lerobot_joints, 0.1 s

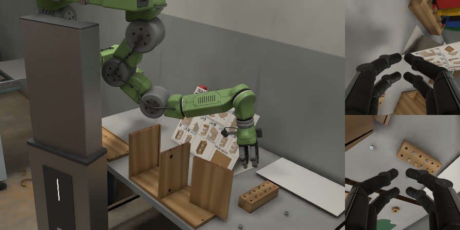R joints 76 -35 75 67 38 -114 -48, 185 -590 208, 7 -24 -97, 98 19 2, 11, tips 18 -14 146, 18 13 146, -18 13 146, -18 -13 146. L joints 7 1 72 13 74 -101 120, 581 92 202, 12 -66 -74, 13 -73 67, 3, tips 19 10 147, 18 -10 147, -18 -9 146, -18 10 147. Torso joints 811. Base. Camera -998 -860 909, 81 41 -41, 47 -88 5
{"right_j1.pos": 75.5, "right_j2.pos": -34.6, "right_j3.pos": 75.1, "right_j4.pos": 67.1, "right_j5.pos": 38.2, "right_j6.pos": -114.2, "right_j7.pos": -48.5, "right_grip.pos": 9, "right_thumb_x.pos": 18.4, "right_thumb_y.pos": -14.0, "right_thumb_z.pos": 146.2, "right_index_x.pos": 18.4, "right_index_y.pos": 13.3, "right_index_z.pos": 145.5, "right_middle_x.pos": -18.4, "right_middle_y.pos": 13.2, "right_middle_z.pos": 145.7, "right_ring_x.pos": -18.4, "right_ring_y.pos": -13.2, "right_ring_z.pos": 145.6, "left_j1.pos": 7.3, "left_j2.pos": 0.5, "left_j3.pos": 71.9, "left_j4.pos": 12.5, "left_j5.pos": 73.7, "left_j6.pos": -101.3, "left_j7.pos": 120.1, "left_grip.pos": 3, "left_thumb_x.pos": 19.0, "left_thumb_y.pos": 9.7, "left_thumb_z.pos": 146.8, "left_index_x.pos": 18.4, "left_index_y.pos": -9.5, "left_index_z.pos": 146.6, "left_middle_x.pos": -18.4, "left_middle_y.pos": -9.4, "left_middle_z.pos": 146.4, "left_ring_x.pos": -18.4, "left_ring_y.pos": 9.7, "left_ring_z.pos": 146.6, "t1.pos": 810.7, "forward.pos": 0.0, "left.pos": 0.0, "turn_left.pos": 0.0}

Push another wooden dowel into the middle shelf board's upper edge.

{"right_j1.pos": 73.3, "right_j2.pos": -29.7, "right_j3.pos": 66.4, "right_j4.pos": 66.3, "right_j5.pos": 32.6, "right_j6.pos": -102.1, "right_j7.pos": -56.8, "right_grip.pos": 12, "right_thumb_x.pos": 18.4, "right_thumb_y.pos": -15.5, "right_thumb_z.pos": 146.8, "right_index_x.pos": 18.4, "right_index_y.pos": 15.9, "right_index_z.pos": 146.3, "right_middle_x.pos": -18.4, "right_middle_y.pos": 15.9, "right_middle_z.pos": 146.4, "right_ring_x.pos": -18.4, "right_ring_y.pos": -15.4, "right_ring_z.pos": 146.2, "left_j1.pos": 7.3, "left_j2.pos": 0.6, "left_j3.pos": 71.8, "left_j4.pos": 12.5, "left_j5.pos": 73.7, "left_j6.pos": -101.3, "left_j7.pos": 120.1, "left_grip.pos": 3, "left_thumb_x.pos": 18.9, "left_thumb_y.pos": 9.7, "left_thumb_z.pos": 146.8, "left_index_x.pos": 18.4, "left_index_y.pos": -8.9, "left_index_z.pos": 146.8, "left_middle_x.pos": -18.4, "left_middle_y.pos": -8.9, "left_middle_z.pos": 146.5, "left_ring_x.pos": -18.4, "left_ring_y.pos": 9.2, "left_ring_z.pos": 146.2, "t1.pos": 810.6, "forward.pos": 0.0, "left.pos": -0.2, "turn_left.pos": 0.0}
